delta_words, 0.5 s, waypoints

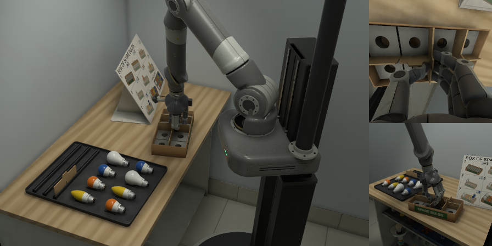R -4 1088 1604, 3 98 19, 14 -19 97, 0, tips 0 -11 175, 30 10 177, 0 10 178, -30 10 177. Base. Camera 1160, 1 56 83, 100 -3 0

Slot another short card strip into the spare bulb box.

R down 1 tipaway 0 open 10t500492500i500507500m500507500r500507500 B500500500
